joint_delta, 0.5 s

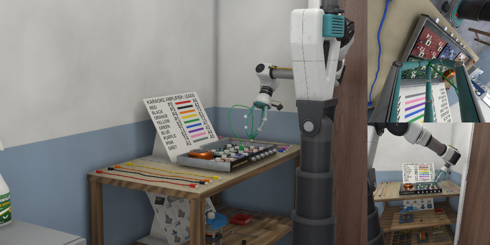R joints 28 60 -19 68 94 -94 -99, 489 -523 928, 3 54 -84, -3 84 54, 8, tips 0 -7 198, 10 6 199, -11 6 199. Torso joints 496. Base. Camera -606 1649 1345, 55 -82 -15, -83 -56 0

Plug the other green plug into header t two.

R503486493479485510470496t500501500i480498493m521496492 B500500500
